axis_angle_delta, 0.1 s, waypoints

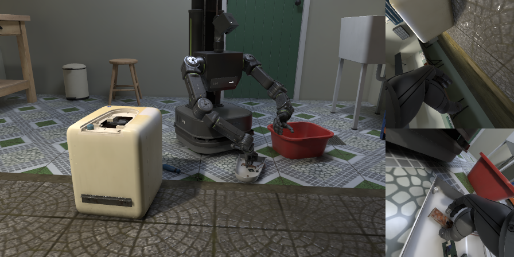R 417 -3 18, 0 -1 -100, -49 87 -1, 36, tips 12 15 105, 20 64 105, 5 64 105, -8 34 55, -18 33 50. L 730 -52 323, 95 -18 -26, 19 98 2, 45, tips 13 -11 105, 18 -68 106, 3 -68 105, -10 -69 102, -23 -70 91. Base. Camera 1706 -1056 779, -84 44 -31, 47 88 0

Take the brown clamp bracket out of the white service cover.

right position: 0.0 0.0 -0.1; rotation: 0.98 0.17 -0.06 0.6; gripper: 2.2; thumb: 0.0 0.6 0.0; index: 0.0 -0.6 0.0; middle: 0.0 -0.5 0.0; ring: 0.0 0.0 0.0; little: 0.0 0.0 0.0
left position: 0.0 0.0 0.0; rotation: -0.65 0.04 0.76 0.8; gripper: 4.5; index: -0.1 0.0 0.0; middle: 0.0 0.0 0.0; ring: 0.0 0.0 0.0
base: 0.0 0.0 0.0
